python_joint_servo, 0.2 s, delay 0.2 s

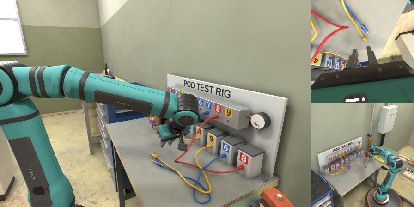R joints 44 -14 120 32 91 -119, 422 -183 120, 19 55 -81, -95 32 0, 27. Camera -61 -607 479, 68 68 -28, 70 -71 -2
arm.servo_j([0.762, -0.245, 2.090, 0.555, 1.584, -2.084])
arm.gripper.move(0.027)

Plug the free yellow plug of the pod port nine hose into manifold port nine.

arm.servo_j([0.606, -0.217, 2.178, 0.570, 1.542, -2.195])
